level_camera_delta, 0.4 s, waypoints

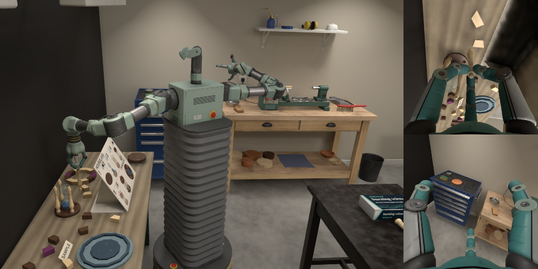R 203 427 2426, -38 19 91, 90 29 32, 142, tips 0 -82 147, 71 41 147, -71 41 147. L -626 814 1538, 0 100 1, 63 -1 78, 9, tips 0 13 145, 10 -6 145, -11 -7 145. Base. Camera 1014, 1 37 93, 100 -4 0

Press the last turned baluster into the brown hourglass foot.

R500500500 L497520426499502500504t500478487i475515481m525516481 B500500500
